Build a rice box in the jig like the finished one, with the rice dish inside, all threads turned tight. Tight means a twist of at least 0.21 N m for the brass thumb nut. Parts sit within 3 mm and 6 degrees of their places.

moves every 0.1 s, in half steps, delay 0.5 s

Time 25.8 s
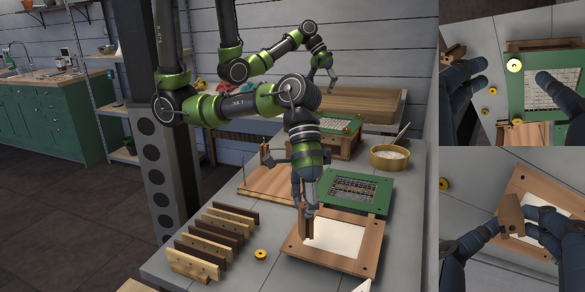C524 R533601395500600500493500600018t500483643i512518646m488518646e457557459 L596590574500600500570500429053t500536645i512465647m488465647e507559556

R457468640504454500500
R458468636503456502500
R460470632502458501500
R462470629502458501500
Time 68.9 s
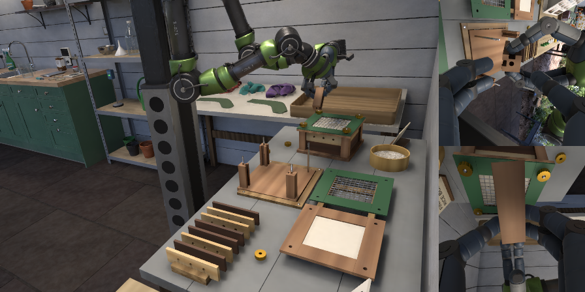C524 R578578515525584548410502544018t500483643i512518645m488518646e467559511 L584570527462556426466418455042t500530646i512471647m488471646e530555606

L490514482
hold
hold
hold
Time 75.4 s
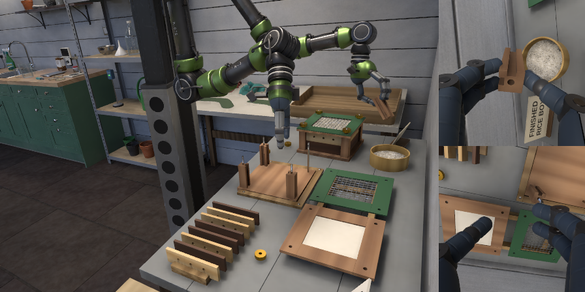C524 R532584442500600500524500597045t500469645i512531646m488531646e472559509 L626586510521571433457568559020t500518644i512481646m488481646e550541585

L513476557557566487500
L512470561559562491500
L512462561557556495500
L509464555549544497500
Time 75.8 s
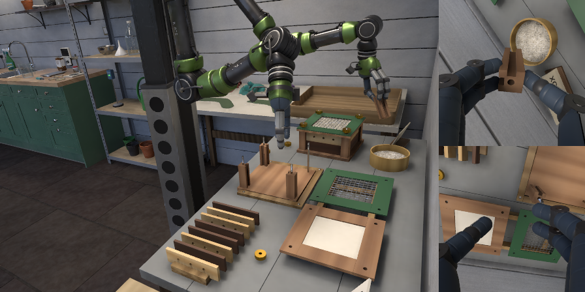C524 R532584442500600500524500597045t500469645i512531646m488531646e472559509 L628586516510584447499554584020t500518644i512481646m488481646e553537581

L506466544538534499500
L504478528523520500500
hold
L499496506504502500500
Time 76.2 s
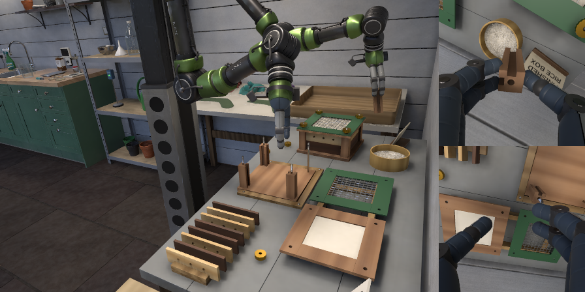C524 R532584442500600500524500597045t500469645i512531646m488531646e472559509 L631583526501597475536523590020t500518644i512481646m488481646e556533576

hold
hold
hold
Lt500478491
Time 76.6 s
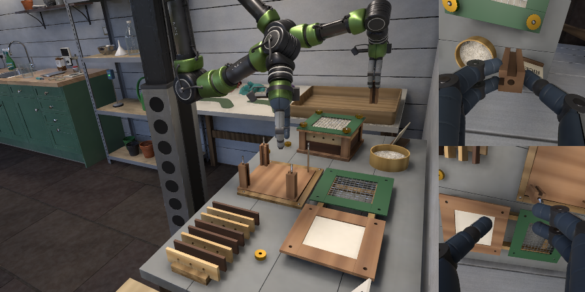C524 R532584442500600500524500597045t500469645i512531646m488531646e472559509 L632578533499600496553504585020t500518644i512481646m488481646e556532574

hold
R498498503 L500498504
hold
Li500520491m500520491
Lt500479491i500520492
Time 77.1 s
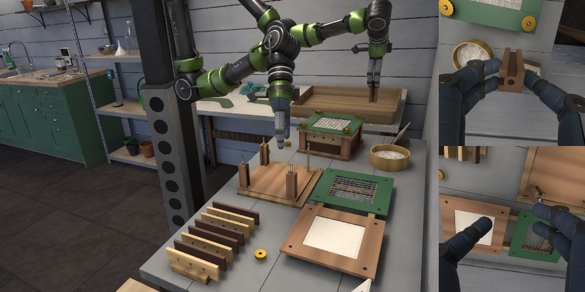C524 R532584442500600500524500597045t500469645i512531646m488531646e472559509 L632578533498600497553503585020t500518644i512481646m488481646e556532574

hold
Lm500520492
hold
B498498500
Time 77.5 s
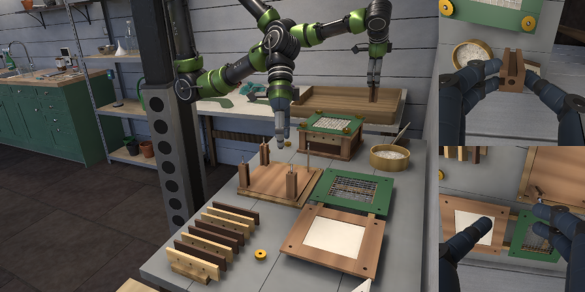C524 R532584442500600500524500597045t500469645i512531646m488531646e472559509 L632578533498600497553503585020t500519645i512482646m488482646e556532574

B494492500
B487483500
B480473500
B474465500
B469458500
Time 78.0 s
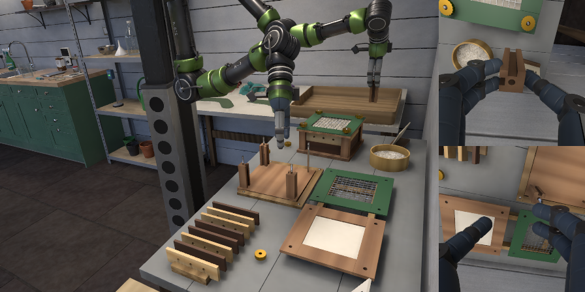C524 R532584442500600500524500597045t500469645i512531646m488531646e472559509 L632578533498600497553503585020t500519645i512482646m488482646e556532574

B465453500
B462449500
R501500503 B461447500
L501500503 B460447500
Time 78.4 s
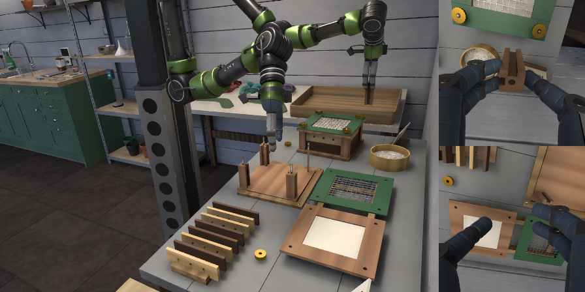C524 R522584436500600500524500597045t500469645i512531646m488531646e461559502 L622578527498600497553504585020t500519645i512482646m488482646e545532567

B461448500
B463450500
B466454500
B470460500
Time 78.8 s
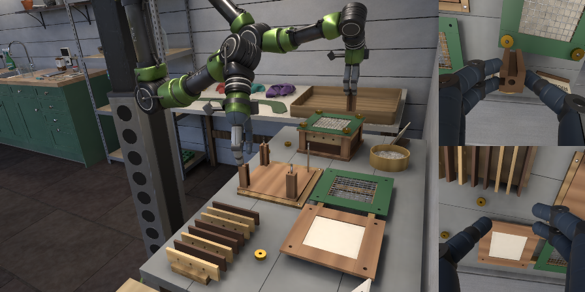C524 R502584422500600500524500597045t500469645i512531646m488531646e445559491 L602578513498600497553503585020t500519645i512482646m488482646e529532556

B475467500
B481475500
B488484500
B495493500
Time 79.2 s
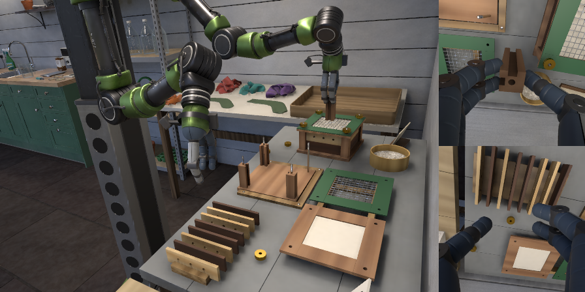C524 R477584404500600500524500597045t500469645i512531646m488531646e417559471 L577577495499600497553503585020t500519645i512482646m488482646e502532536

hold
hold
hold
hold
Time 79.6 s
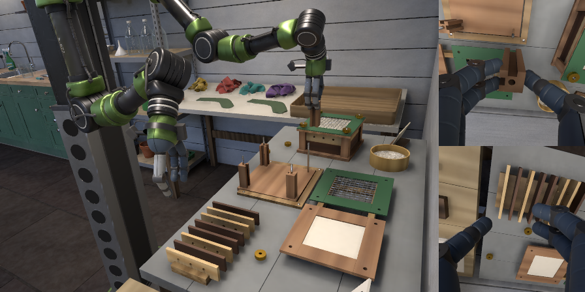C524 R465584397500600500524500597045t500469645i512531646m488531646e407559464 L566577487499600497553503585020t500519645i512482646m488482646e492531529

hold
hold
hold
hold
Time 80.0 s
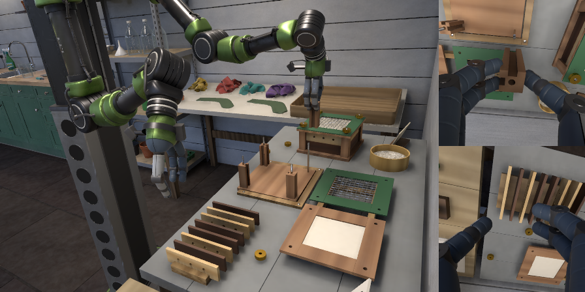C524 R466584397500600500524500597045t500469645i512531646m488531646e405559463 L566578488498600497553504585020t500519645i512482646m488482646e490531528

hold
R501498503
hold
hold
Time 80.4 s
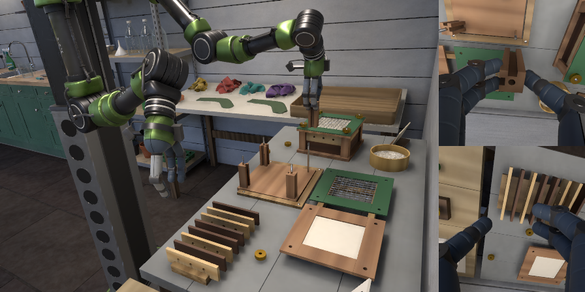C524 R465584396500600500524500597045t500469645i512531646m488531646e405559463 L565578487499600497553503585020t500519645i512482646m488482646e490532528

R496502502 L496502502
R498514503e503516499 L499514502e503512499
R498530503e504532498 L499530502e504528498
R499540502e504544498 L499540502e504540498
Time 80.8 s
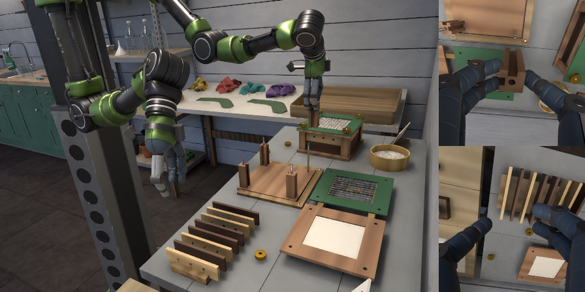C524 R465584396500600500524500597045t500469645i512531646m488531646e405559463 L566578487498600497553503585020t500519645i512482646m488482646e490532528

R499534502e504538498 L499534502e503536499
hold
L498506503
hold
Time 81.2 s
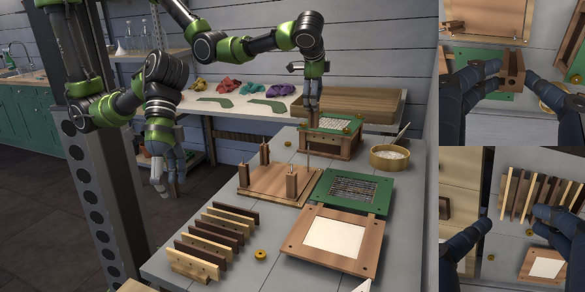C524 R465587396500600500524500597045t500469645i512531646m488531646e405561463 L565580487498600497553503585020t500519645i512482646m488482646e490534528

hold
hold
hold
L499500502
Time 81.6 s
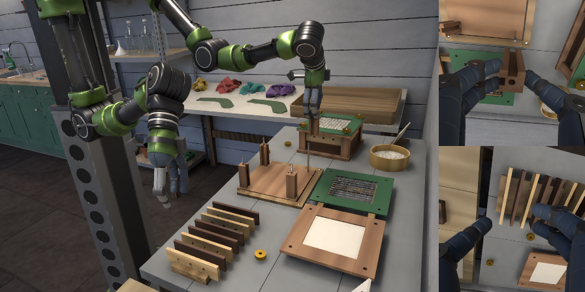C524 R465591396500600500524500597045t500469645i512531646m488531646e405566463 L566585487498600497553503585020t500519645i512482646m488482646e490538528

L498510503501500498500
L497522505503498499500
L496528507
L497526505503498499500
L498518503
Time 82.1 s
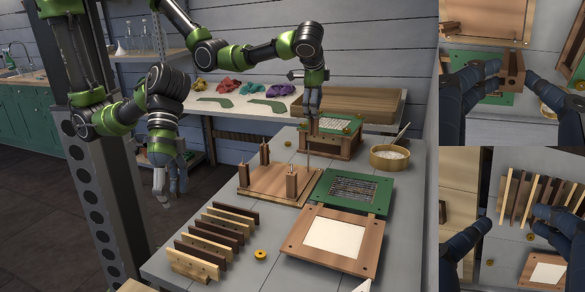C524 R465591396500600500524500597045t500469645i512531646m488531646e405566463 L565585487498600497553503585020t500519645i512482646m488482646e490538528

hold
hold
hold
hold
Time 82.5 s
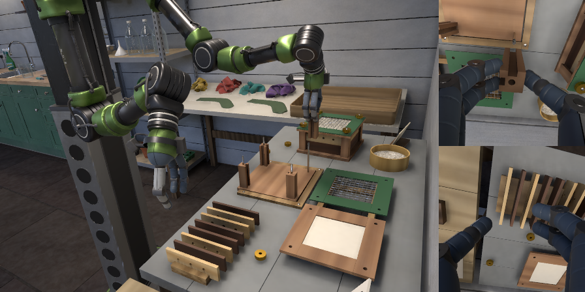C524 R465591396500600500524500597045t500469645i512531646m488531646e405566463 L565588488499600498552502585020t500519645i512482646m488482646e489539528

L495500504
L491500506499500497500
L488502509
L486502508500500496500
L486504508
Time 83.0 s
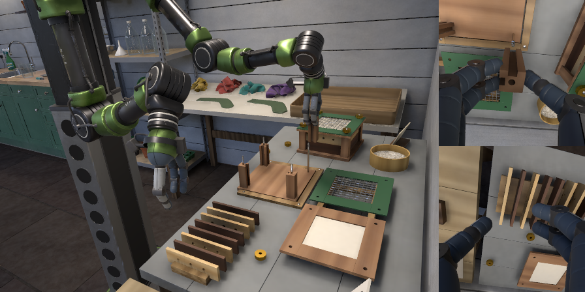C524 R465591396500600500524500597045t500469645i512531646m488531646e405566463 L565590488499600499552501585020t500519645i512482646m488482646e489539528

L487502506
L486504508499500497500
L486504508
L490506505499500497500
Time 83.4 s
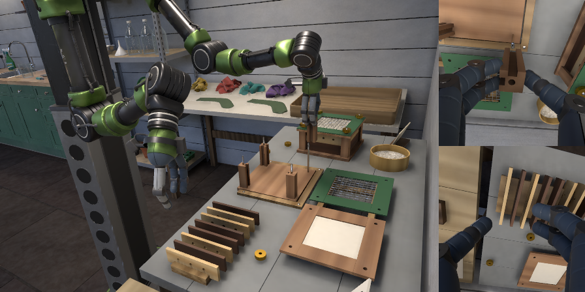C524 R465591396500600500524500597045t500469645i512531646m488531646e405566463 L564591489500600499552501585020t500519645i512482646m488482646e487541529

L493508503
L496510502
L498512503
L499512502
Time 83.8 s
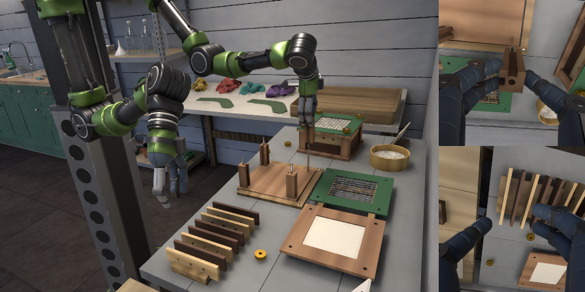C524 R465591396500600500524500597045t500469645i512531646m488531646e405566463 L562592489502600499552500585020t500519645i512482646m488482646e485543530

L499512502
L496512502
L496512502
L496512502
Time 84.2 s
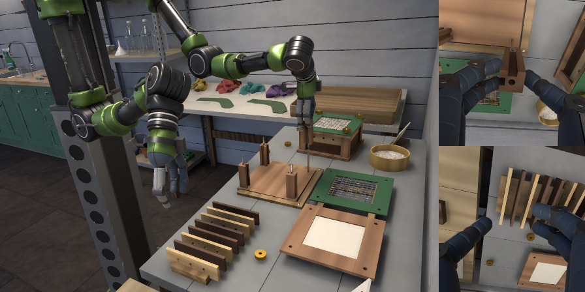C524 R465591396500600500524500597045t500469645i512531646m488531646e405566463 L561593490503600499552499585020t500519645i512482646m488482646e484544531

L499510502
L499512502
L499512502
L498512503
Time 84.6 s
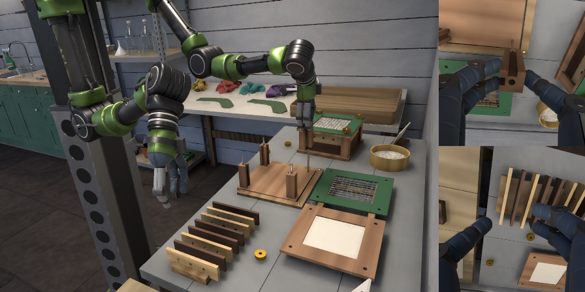C524 R465591396500600500524500597045t500469645i512531646m488531646e405566463 L561596490503600499552499585020t500519645i512482646m488482646e484544531

L498510503
L498508503
hold
hold
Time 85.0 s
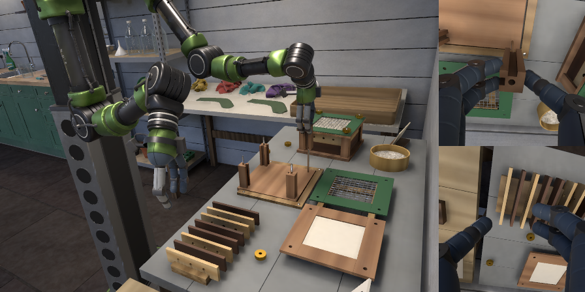C524 R465591396500600500524500597045t500469645i512531646m488531646e405566463 L561598490503600499552499585020t500519645i512482646m488482646e484544531

hold
L501514503501500503500
L503532502501500505500
L503550502500500507500
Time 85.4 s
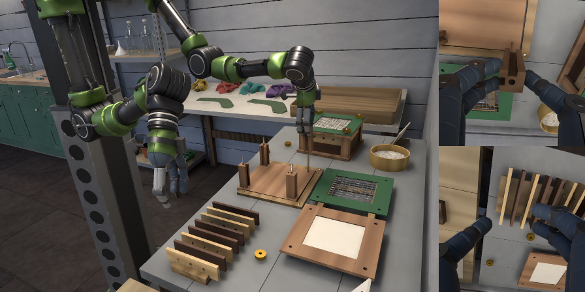C524 R465591396500600500524500597045t500469645i512531646m488531646e405566463 L561600490503600499552499585020t500519645i512482646m488482646e484544531

L502562504500500507500
L501568503
L498570503
L498562503
L498548503
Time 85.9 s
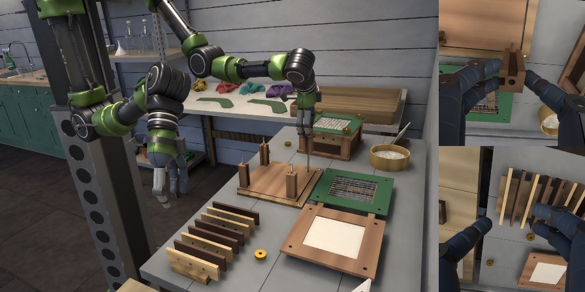C524 R465591396500600500524500597045t500469645i512531646m488531646e405566463 L562603490501600500552500585020t500519645i512482646m488482646e486543530

L498528503
hold
hold
hold
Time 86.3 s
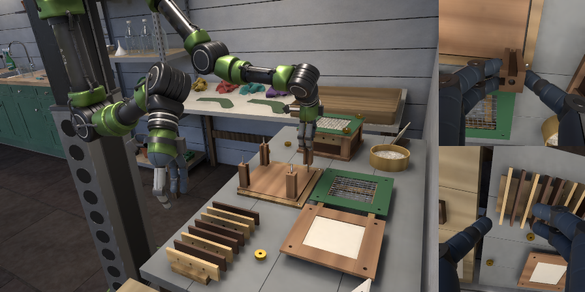C524 R465591396500600500524500597045t500469645i512531646m488531646e405566463 L562615490498600500552501585020t500519645i512482646m488482646e488540528

R506512513500504500500t500503500i500496500m500496500 L499498502t500484495i500516494m500515494
R512526526503510499500t500511500i500488500m500489500 Lt500495498i500505498m500505498
R523546544504516498500m500489500 Lt500501500i500499500m500499500
R531562556505520499500t500511500i500488500m500489500 Lt500502500i500498500m500498500
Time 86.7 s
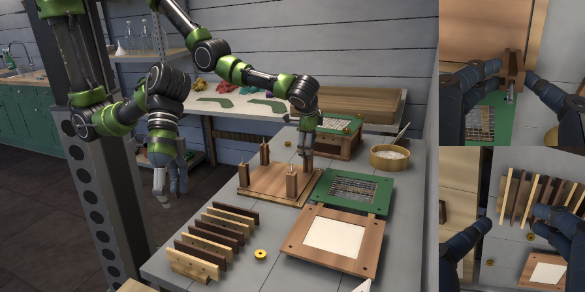C524 R465591396500600500524500597045t500469645i512531646m488531646e405566463 L562620490498600500552501585020t500519645i512482646m488482646e489538527

R539576568505524499500t500503499i500497499m500498499 Lt500503500i500497500m500497500
R540582573507528497500t500512496i500490497m500490497 L498494503t500504500i500496500m500496500
R540580573507528497500t500502500i500499500m500498500 L499474502t500508500i500492500m500492500
R536574568507526497500t500510497i500491498m500492498 L496450502
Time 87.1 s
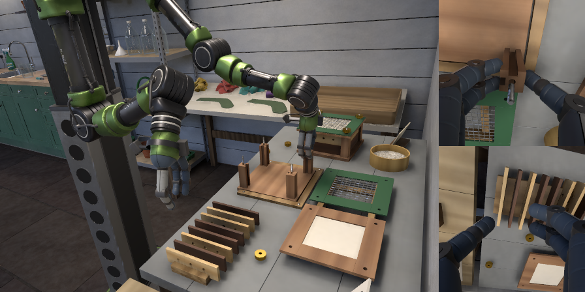C524 R467594399500600501527499596033t500475645i512524647m488525646e405566463 L562620490498600500552501585022t500520645i512481646m488481646e489538527

R529560557507520497500t500497503i500501502m500501502 L496418502
R521544543505516496500t500504499i500496499m500497499 L495398504
R511526525t500513494i500489496m500489496 L494396513
Rt500498501i500502501m500501501 L488408528500498500500
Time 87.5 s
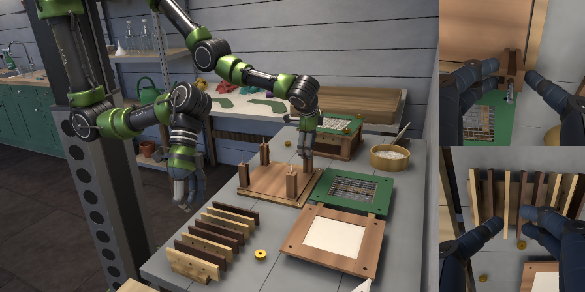C524 R474608411502600504543495590011t500486643i512514645m488515645e404566464 L562619490498600500552501585032t500525645i512476646m488476646e489539528

L481432551
L473454572500496500500
Rm500503501 L463474599502496501500
L455486620502494501500
